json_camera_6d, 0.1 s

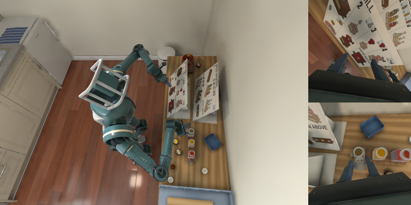R 233 202 1275, 59 31 75, 19 85 -49, 37. L 95 -145 1317, 52 41 75, 53 53 -66, 70. Base. Camera 2192, -10 -48 -87
{"right": {"position": [0.233, 0.202, 1.275], "rotation": [0.788, -0.428, -0.442, 0.185, 0.851, -0.492], "gripper": 0.037}, "left": {"position": [0.095, -0.145, 1.317], "rotation": [0.670, -0.740, -0.058, 0.533, 0.534, -0.657], "gripper": 0.070}, "base": [0.000, 0.000, 0.000]}

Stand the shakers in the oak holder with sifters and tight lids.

{"right": {"position": [0.239, 0.201, 1.276], "rotation": [0.788, -0.428, -0.442, 0.185, 0.850, -0.493], "gripper": 0.027}, "left": {"position": [0.095, -0.145, 1.317], "rotation": [0.670, -0.740, -0.058, 0.533, 0.534, -0.657], "gripper": 0.070}, "base": [0.000, 0.000, 0.000]}
